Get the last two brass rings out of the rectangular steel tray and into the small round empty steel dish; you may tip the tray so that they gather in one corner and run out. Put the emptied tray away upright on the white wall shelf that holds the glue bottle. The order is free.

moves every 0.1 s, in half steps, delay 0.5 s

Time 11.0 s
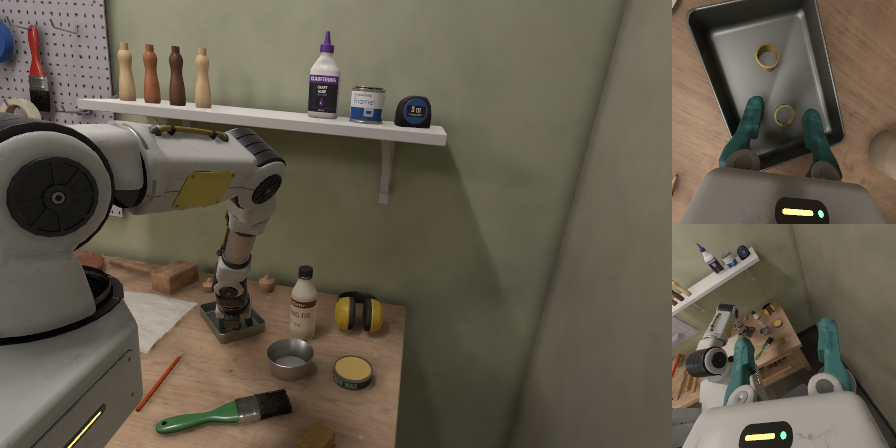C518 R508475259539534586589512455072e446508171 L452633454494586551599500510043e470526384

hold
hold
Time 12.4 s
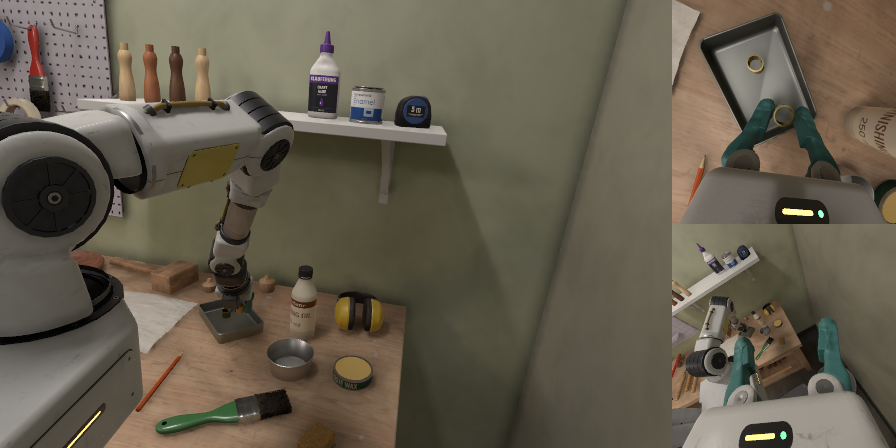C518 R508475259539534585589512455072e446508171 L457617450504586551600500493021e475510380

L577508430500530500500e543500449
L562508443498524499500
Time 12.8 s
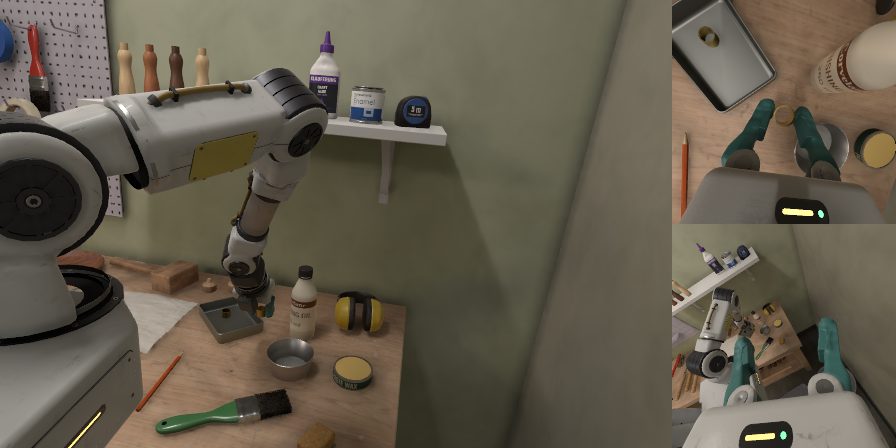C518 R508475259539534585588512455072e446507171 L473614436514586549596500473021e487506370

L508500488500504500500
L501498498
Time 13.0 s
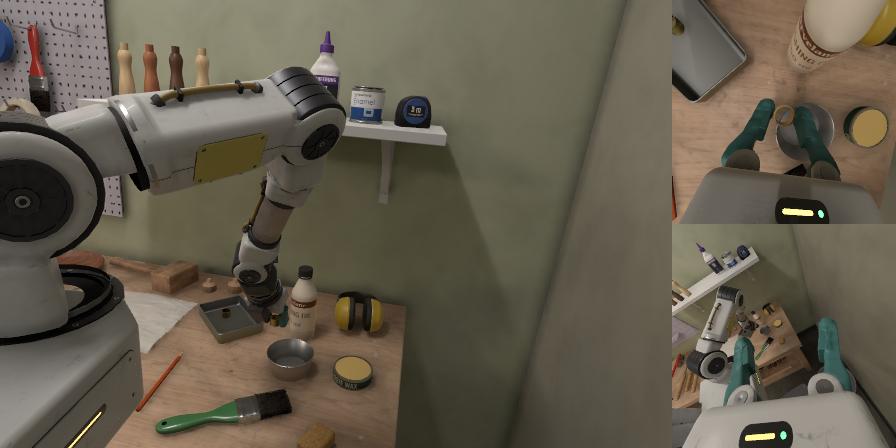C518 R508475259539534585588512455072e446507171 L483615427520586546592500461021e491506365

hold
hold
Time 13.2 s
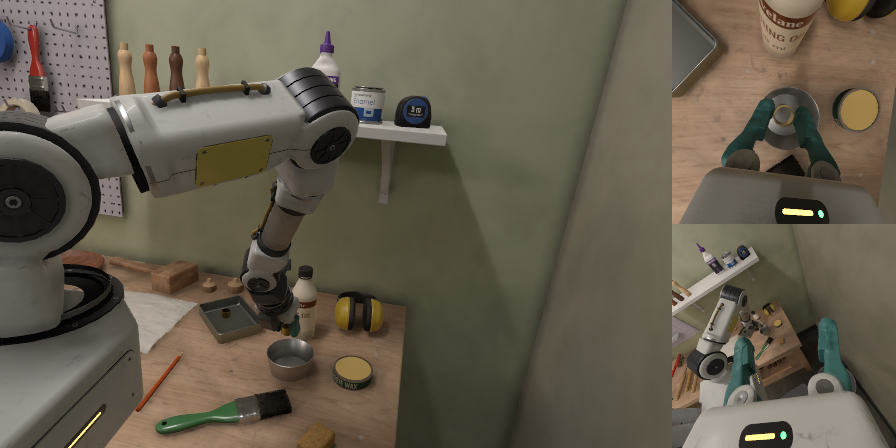C518 R508475259539534586588512455072e446508171 L487616424522587545590500457021e493506361

hold
L498506499
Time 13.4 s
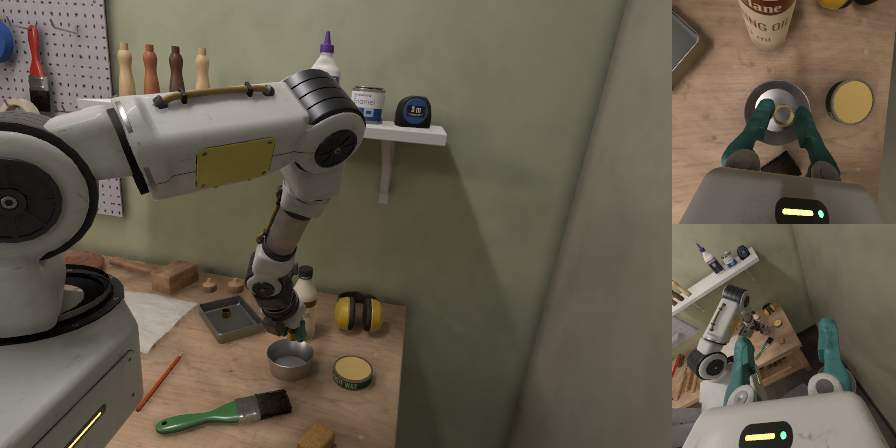C518 R508475259539534586588512455072e446508171 L488616423522587545589500455021e494506360

L497516501
L497532503
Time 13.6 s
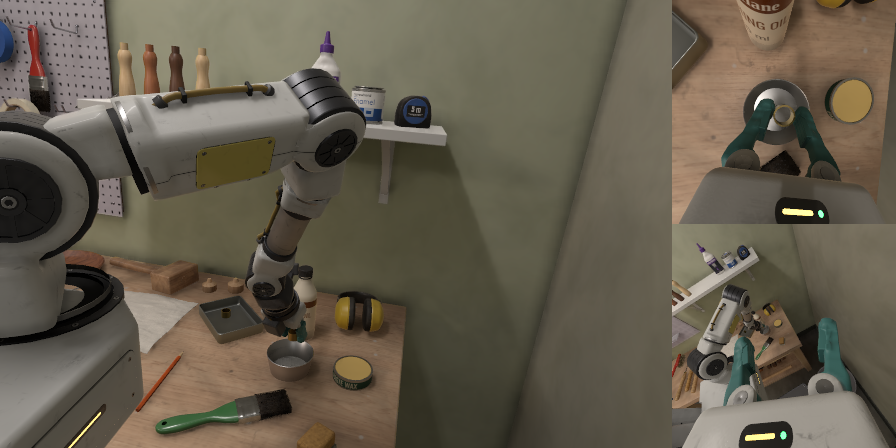C518 R508475259539534586589512455072e446508171 L488616423522587545589500455021e494506360

L498546506
L500548506
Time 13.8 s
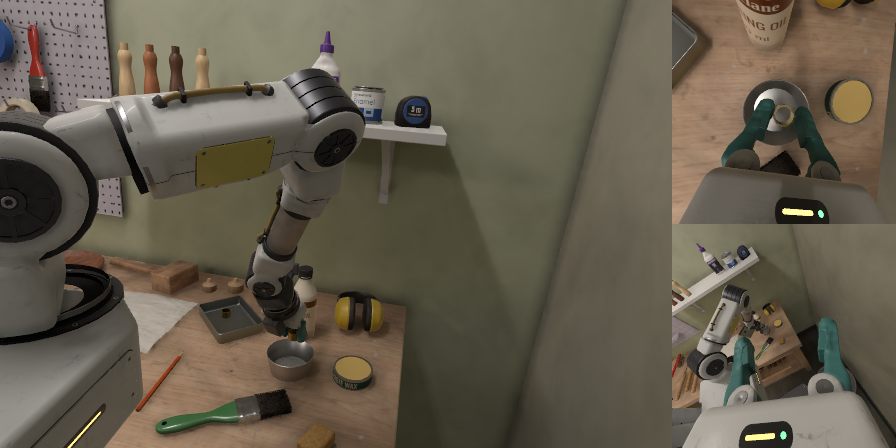C518 R508475259539534586588512455072e446508171 L488616423522587545589500455021e494506360

L500544506
L501538504
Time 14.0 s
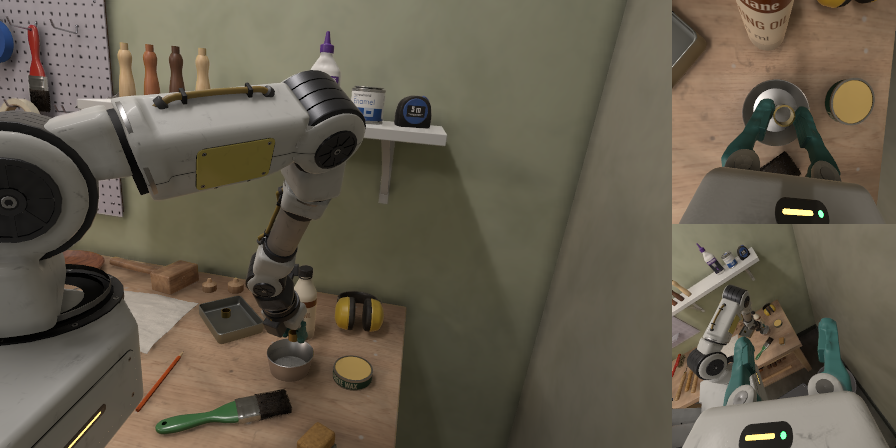C518 R508475259539534586588512455072e446508171 L488618423522587545589500455021e494508360

L499534502
L497522501
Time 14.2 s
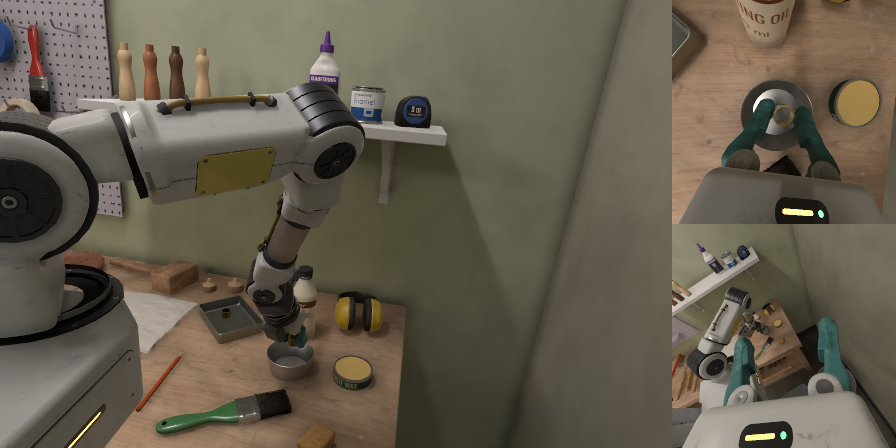C518 R508475259539534586589512455072e446508171 L488623424522587544589500455021e495512361

hold
L498500499
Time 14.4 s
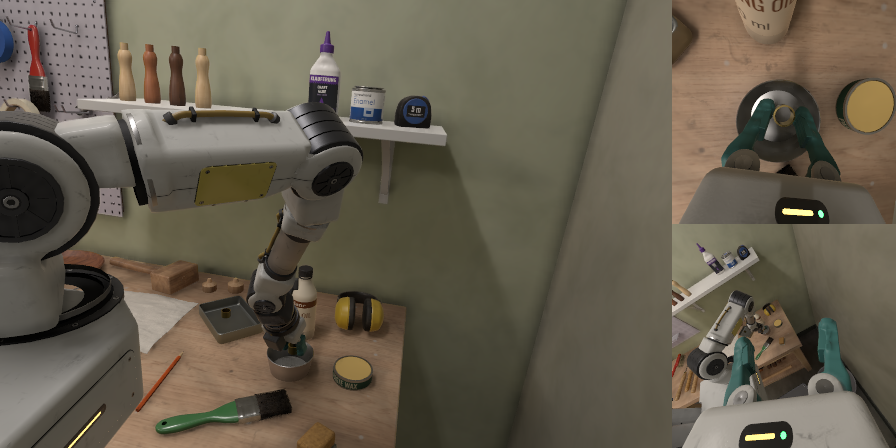C518 R508475259539534586589512455072e446508171 L489627424522587544589500455021e495517362

hold
hold
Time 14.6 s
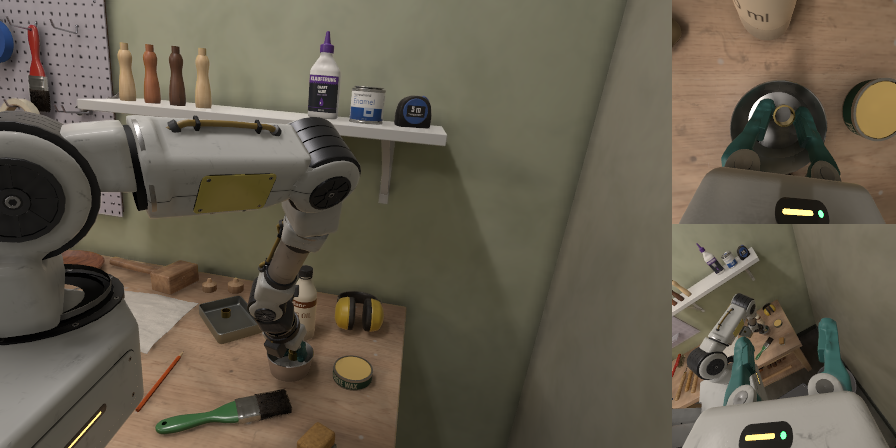C518 R508475259539534586588512455072e446508171 L489631425522587544589500455021e494521363

hold
L498498499500500500510
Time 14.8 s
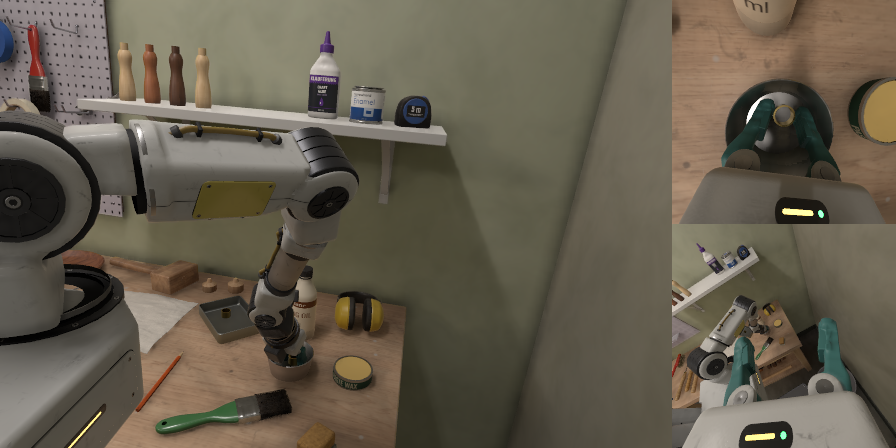C518 R508475259539534586589512455072e446508171 L489633425522587545589500455021e494522363

hold
hold
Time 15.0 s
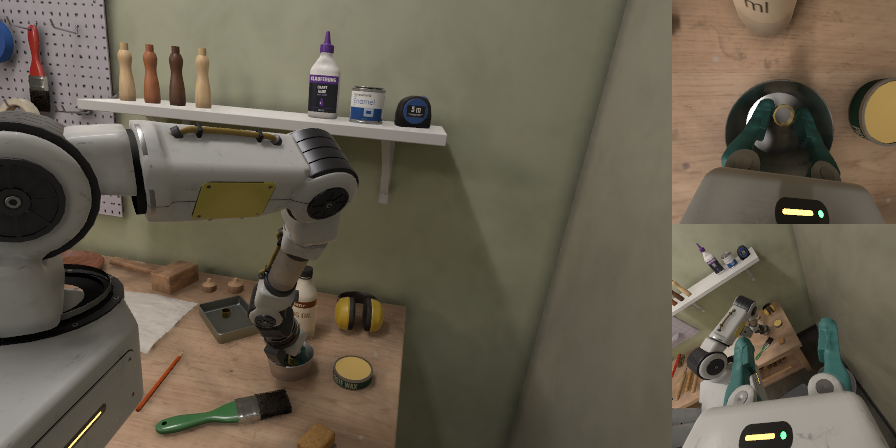C518 R508475259539534586589512455072e446508171 L489633425522587545589500455021e494522363

hold
hold
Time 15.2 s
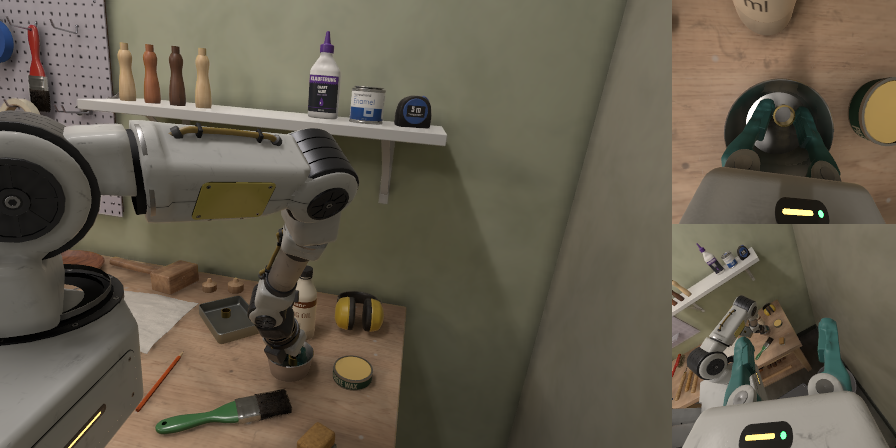C518 R508475259539534586589512455072e446508171 L489633425522587545589500455021e494522363

hold
hold
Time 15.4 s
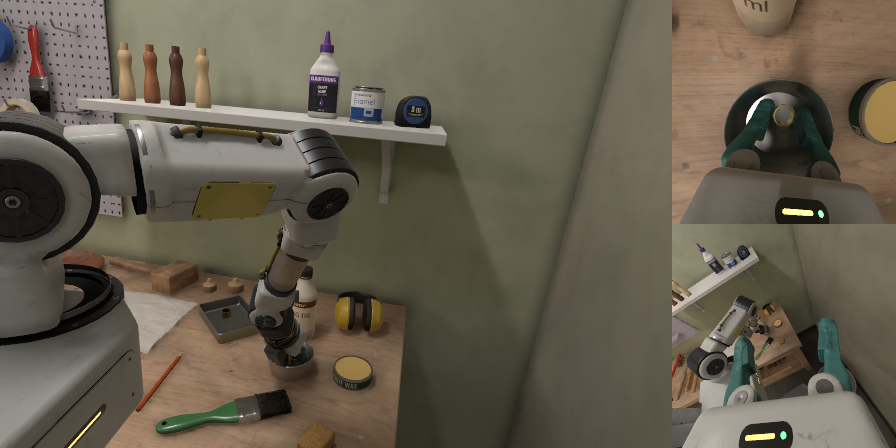C518 R508475259539534586589512455072e446508171 L489633425522587545589500455023e494522363

hold
L496486499
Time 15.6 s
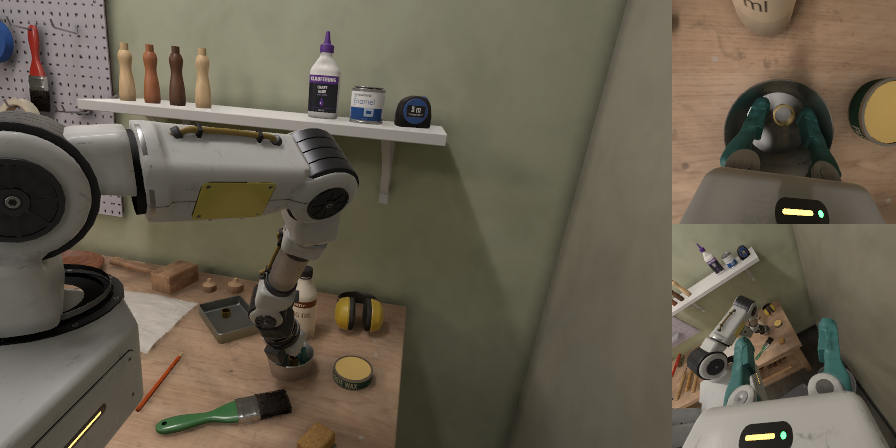C518 R508475259539534586589512455072e446508171 L489633425522587545589500455031e494522363

L496472499500496500500
L495448502500492500500
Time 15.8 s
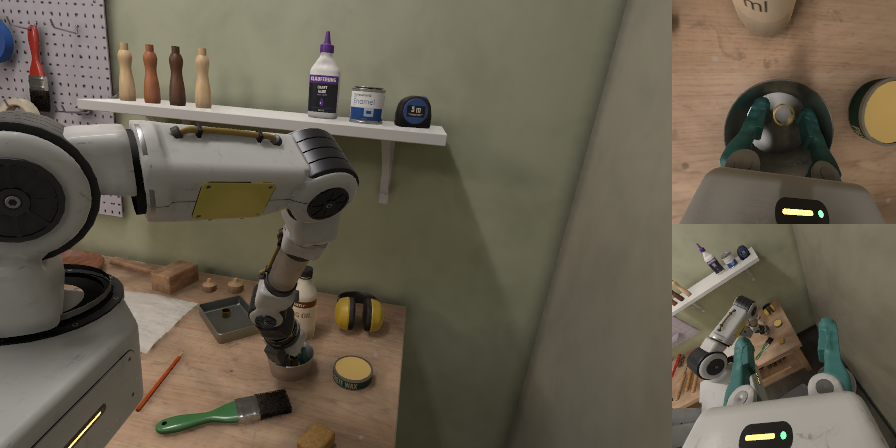C518 R508475259539534586589512455072e446508171 L489633425522587545589500455031e494522363

L489430507500488500512e493432502
L471424524503484499500e480428514
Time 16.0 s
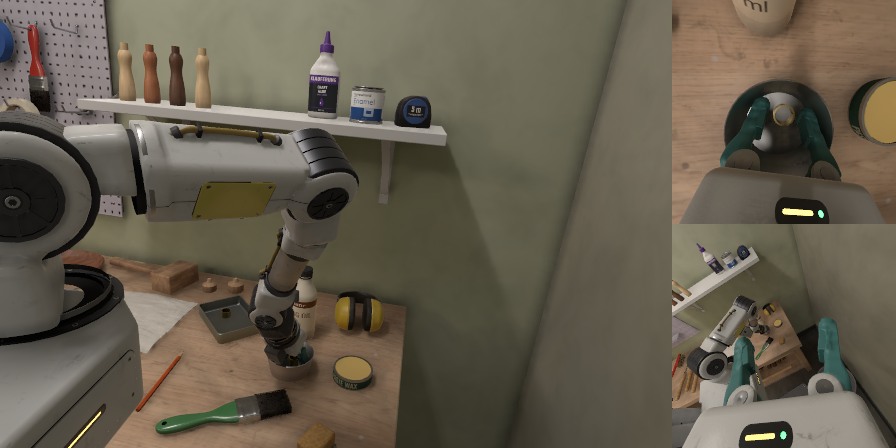C518 R508475259539534586589512455072e446508171 L489633425522587545589500455031e494522363

L447432543503482499500e470442526
L428454562503480499500e458466542
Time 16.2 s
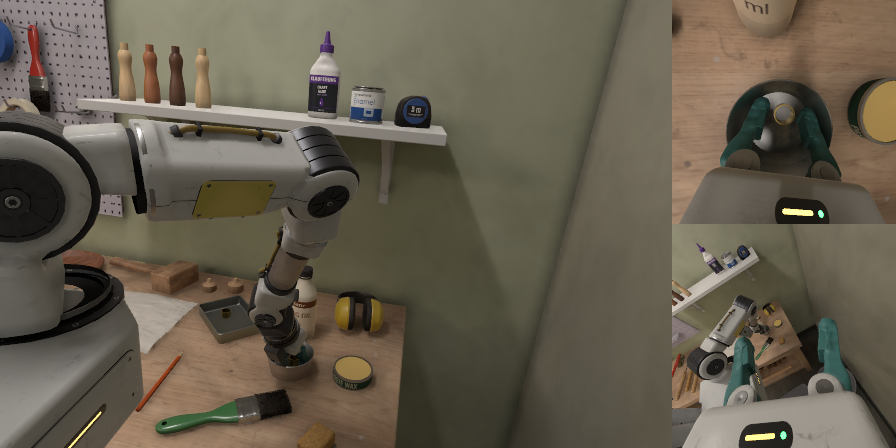C518 R508475259539534586589512455072e446508171 L489630425522587545590500456031e494520362

L416478570500482500500e450488552
L413492573500482500500e444502557
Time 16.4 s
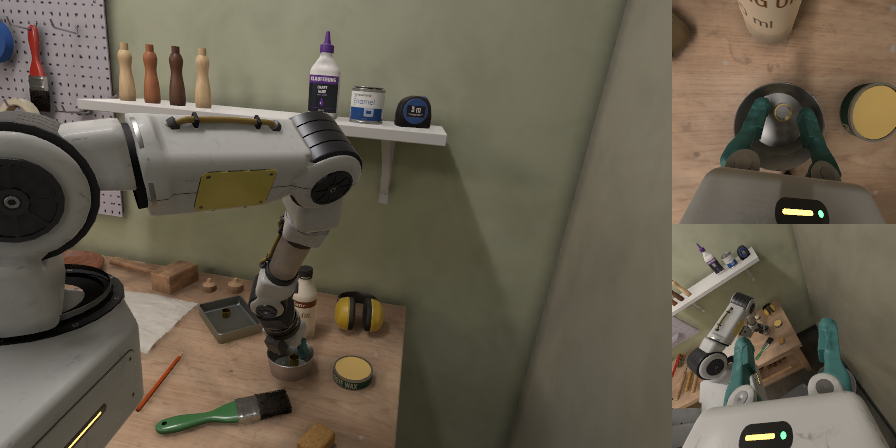C518 R508475259539534586588512455072e446508171 L488624426520587546591500460031e494513362

L413496573503480499500e444508552
L411498573503480499500
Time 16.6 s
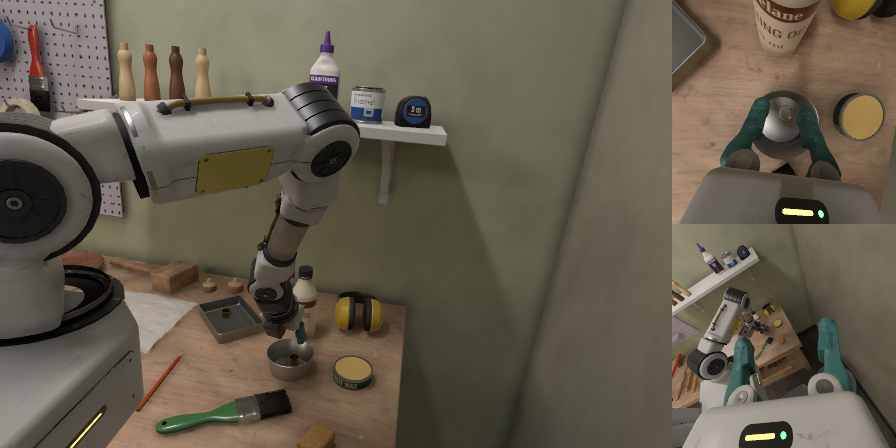C518 R508475259539534586589512455072e446508171 L484617429517586548594500465031e491507365

L412502571503480499500
L415508568502482501500
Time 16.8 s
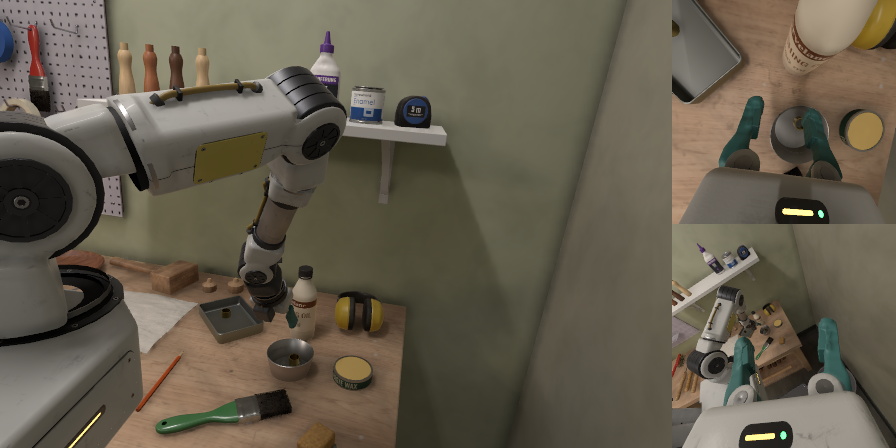C518 R508475259539534586589512455072e446508171 L475614437514586549596500472043e486506370

L420510565502482501500
L433512553503486499500
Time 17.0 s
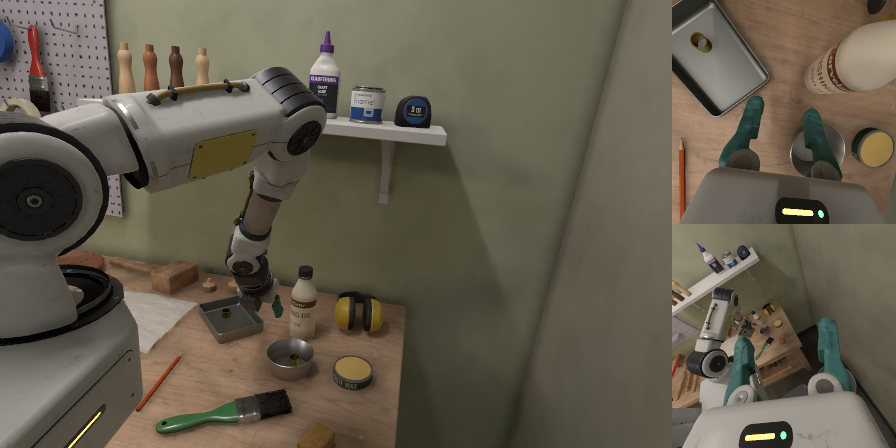C518 R508475259539534586589512455072e446508171 L467614444511586550598500478043e480507376

L450510540503488499500
L473508522
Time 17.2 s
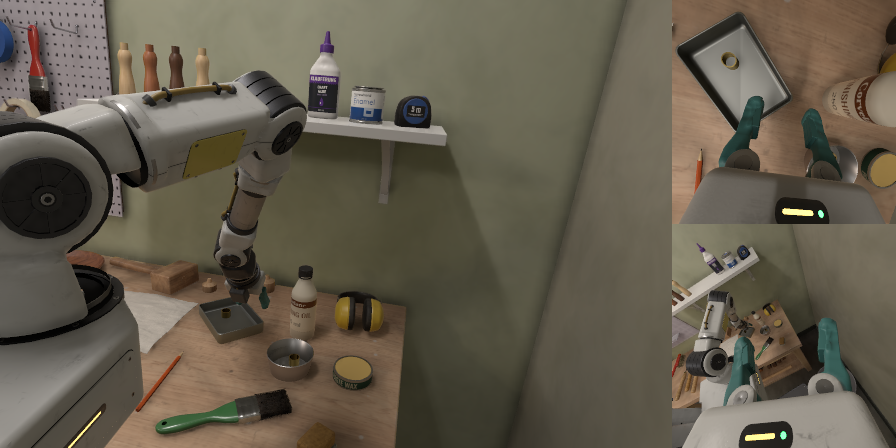C518 R508475259539534586589512455072e446508171 L458614452508585551599500485043e473508381

L488502509
R499500496
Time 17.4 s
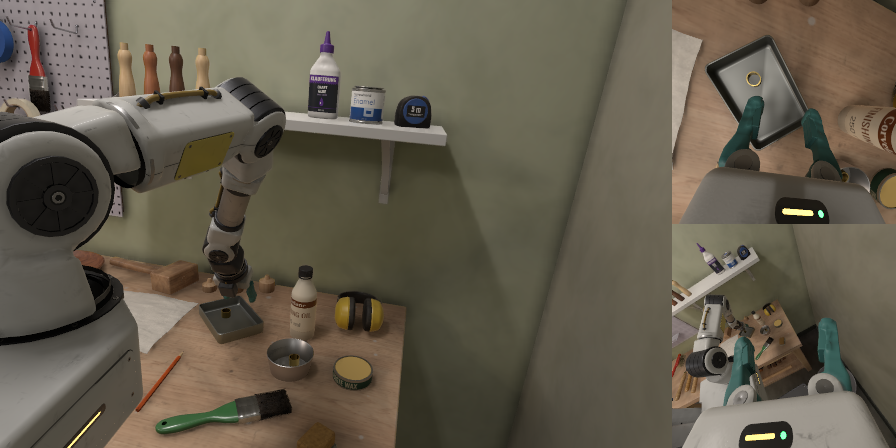C518 R508475259539534586589512455072e446508171 L450616458504585552600500491043e466511385

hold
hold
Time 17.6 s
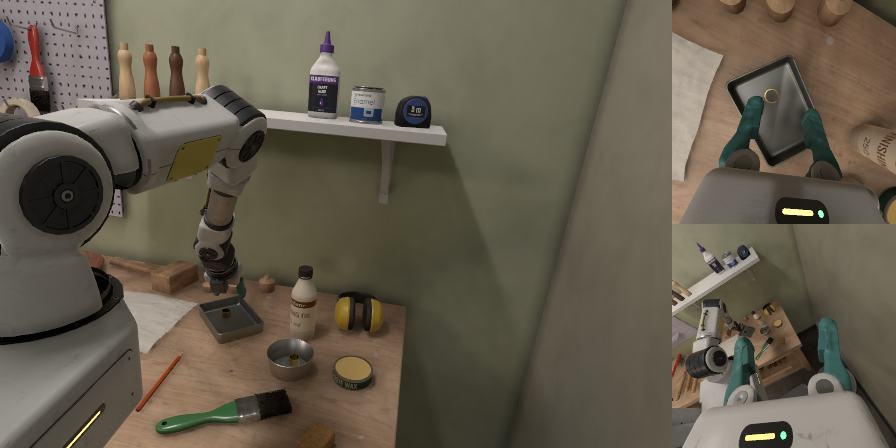C518 R507475259539534586589512455072e446508171 L444617464502585553600500496043e461514388

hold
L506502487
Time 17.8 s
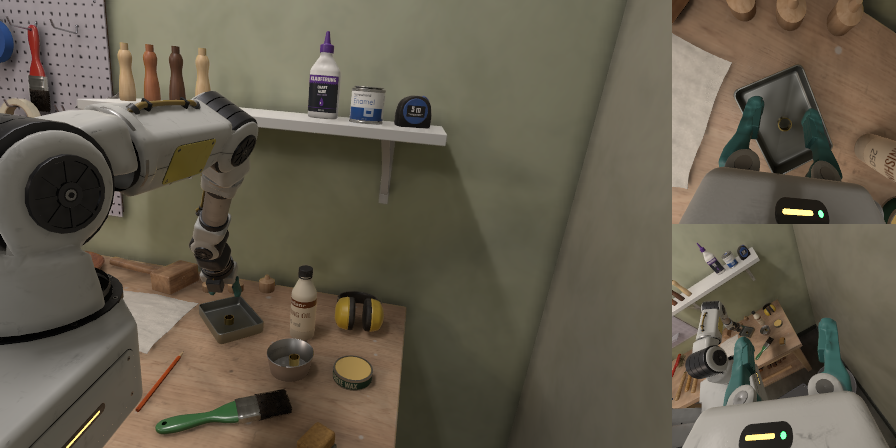C518 R507475259539534586589512455072e446508171 L443618464502585553600500496043e460515388

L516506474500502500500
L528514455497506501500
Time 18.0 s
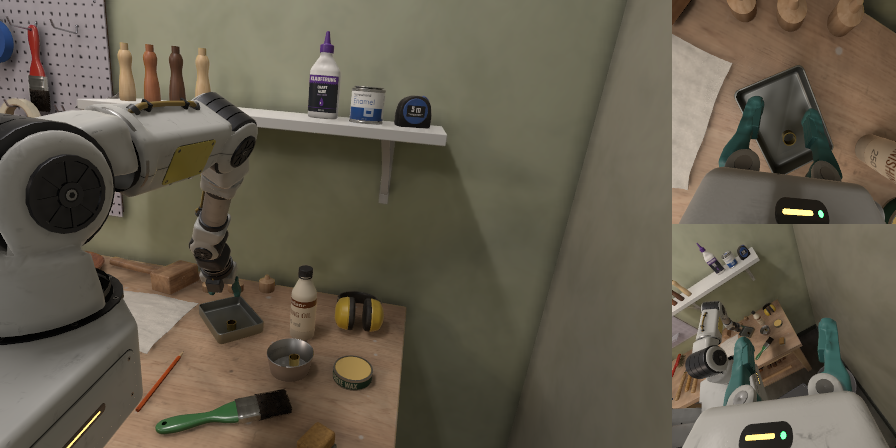C518 R508475259539534586589512455072e446508171 L443618464502585553600500496043e460515388

L534524446496508501500
L526542456
